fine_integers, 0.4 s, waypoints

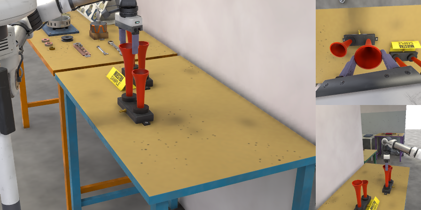R 784 -44 235, 0 -1 -100, 32 95 -1, 70. Base. Camera -636 -1184 826, 74 53 -41, 58 -81 1
78364,-4438,23471,-5132,-30977,91,7025,0,0,0

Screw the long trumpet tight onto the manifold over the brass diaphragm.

78301,-4485,23383,-8877,-30194,150,8225,-8,-4,-1
